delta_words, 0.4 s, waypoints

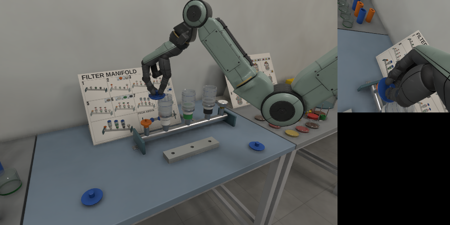R -41 218 635, 0 100 0, -93 0 36, 5, tips 20 43 148, 31 65 150, 8 68 150, -13 52 67. Camera 473, 0 43 90, 100 0 0

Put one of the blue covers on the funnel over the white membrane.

R right 26 up 21 away 80 ccw 1 close 5t501514496i498493497m499492496r500499500
